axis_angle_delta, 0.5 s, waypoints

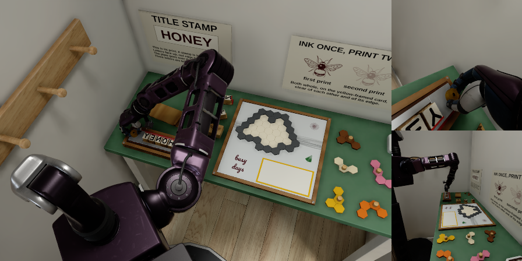R 474 -148 41, 0 0 -100, 48 88 0, 18, tips 12 24 105, 20 55 106, 6 54 105, -8 33 50, -18 33 45. Base. Camera -216 -122 980, 51 -19 -84, -49 -87 -10

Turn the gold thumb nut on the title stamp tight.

position: -0.1 0.0 0.0; rotation: -0.01 0.00 -1.00 22.7; gripper: 0.3; thumb: 0.3 1.0 -0.2; index: -0.1 -0.6 -0.2; middle: 0.0 -0.4 -0.2; ring: 0.0 0.1 -0.2; little: 0.0 0.2 -0.2
base: 0.0 0.0 0.0
